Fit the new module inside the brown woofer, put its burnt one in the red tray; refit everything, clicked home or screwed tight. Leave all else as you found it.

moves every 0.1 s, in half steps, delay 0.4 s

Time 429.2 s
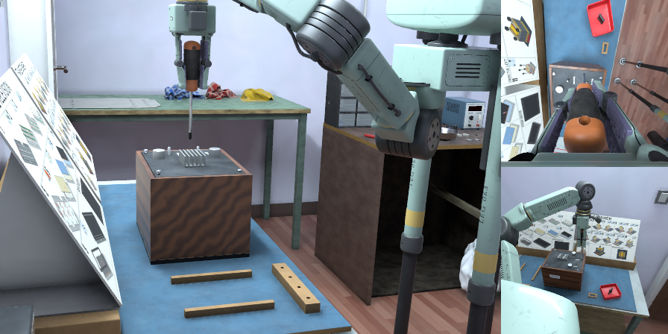C513 R472528561501600501588499547028e536501507

R465500489500388500500e486494518
R466500487499386502500e484502514
R468498488499388502500e485500515
R470500489500388500500e485502515
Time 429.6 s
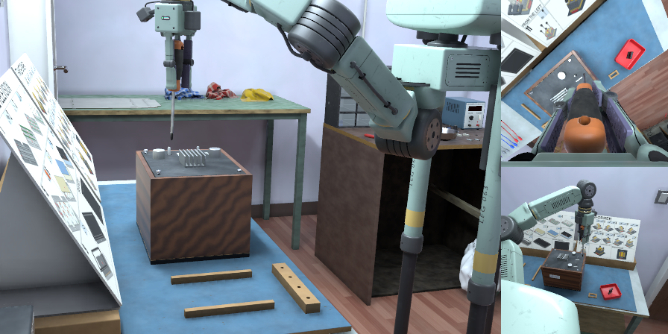C513 R464528559500600501527499596028e533501511

R472500490500392500500e485502515
R476500490499388502500e490494515
R480500492499388502500e489498512
R485500494500390500500e490502511
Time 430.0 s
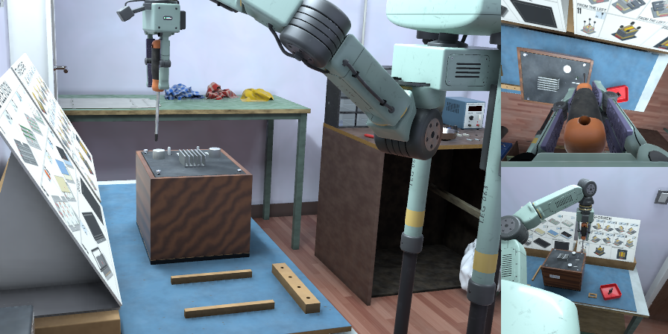C513 R457528557500600501447499585028e530501514

R487500495500388500500e496494512
R490500497500388500500e502488510
R496500498500398500500e502492505
R499500497500434500500
